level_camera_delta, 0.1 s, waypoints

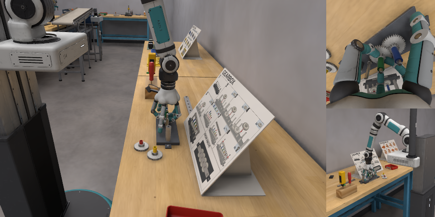R 30 476 853, 0 100 0, 100 0 4, 18, tips 0 -17 132, 93 -30 143, 10 14 132, -10 14 133, -93 -30 143. Base. Camera 1372, 2 44 90, 100 -3 0

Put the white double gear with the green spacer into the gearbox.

R500485500500500500509t500494500i504499498m503505500r497504500l497499498 B500499500
